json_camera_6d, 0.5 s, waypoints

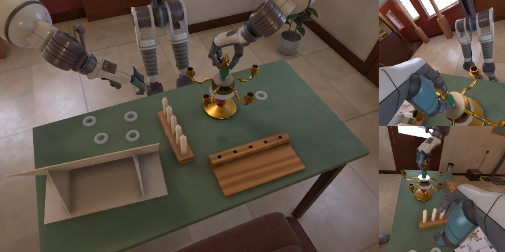R -209 -136 967, 7 32 94, 98 15 -12, 53, tips 22 21 153, 34 94 155, 9 95 155. L 136 -236 1063, 0 62 79, 93 30 -24, 19, tips 21 -37 153, 34 -76 155, 9 -77 155. Base. Camera 941, 0 -62 -79
{"right": {"position": [-0.209, -0.136, 0.967], "rotation": [0.178, -0.935, 0.307, 0.982, 0.146, -0.123], "gripper": 0.053, "thumb": [0.022, 0.021, 0.153], "index": [0.034, 0.094, 0.155], "middle": [0.009, 0.095, 0.155]}, "left": {"position": [0.136, -0.236, 1.063], "rotation": [0.377, -0.729, 0.571, 0.926, 0.295, -0.235], "gripper": 0.019, "thumb": [0.021, -0.037, 0.153], "index": [0.034, -0.076, 0.155], "middle": [0.009, -0.077, 0.155]}, "base": [0.000, 0.000, 0.000]}

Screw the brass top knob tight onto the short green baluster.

{"right": {"position": [-0.209, -0.136, 0.967], "rotation": [0.178, -0.935, 0.307, 0.982, 0.146, -0.123], "gripper": 0.054, "thumb": [0.022, 0.020, 0.153], "index": [0.034, 0.094, 0.155], "middle": [0.009, 0.095, 0.155]}, "left": {"position": [0.137, -0.235, 1.063], "rotation": [0.517, -0.674, 0.528, 0.856, 0.403, -0.324], "gripper": 0.002, "thumb": [0.025, -0.072, 0.139], "index": [0.031, -0.059, 0.148], "middle": [0.008, -0.061, 0.147]}, "base": [0.000, 0.000, 0.000]}
